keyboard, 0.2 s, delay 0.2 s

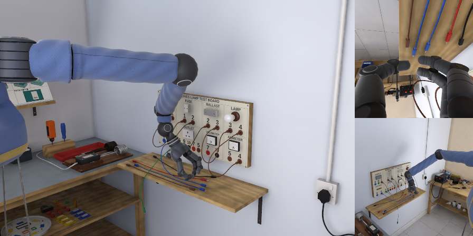R 74 684 1635, 52 84 -17, 57 -19 80, 15, tips 0 -20 159, 15 18 160, -15 18 160. Base. Camera 1577, 0 24 97, 100 1 0

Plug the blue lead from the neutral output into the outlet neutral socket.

> d18 f23 w18
